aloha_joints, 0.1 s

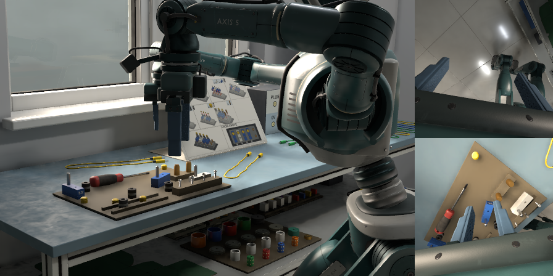R joints 87 55 -75 97 -90 103 124, 474 -292 158, -1 1 -100, -99 -13 1, 32. L joints -5 116 21 114 119 -93 30, 348 370 259, 0 0 -100, 0 -100 0, 110. Torso joints 301. Base. Camera 223 1364 475, 7 -98 -21, -100 -8 1
[-0.083, 2.017, 0.360, 1.988, 2.082, -1.615, 0.530, 1.00, 1.515, 0.962, -1.307, 1.693, -1.568, 1.793, 2.168, 0.29, 0.301, 0.000, 0.000, 0.000]

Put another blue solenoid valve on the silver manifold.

[-0.083, 2.016, 0.360, 1.988, 2.082, -1.615, 0.530, 1.00, 1.531, 0.766, -1.322, 1.506, -1.611, 1.785, 1.954, 0.29, 0.301, 0.000, 0.000, 0.000]
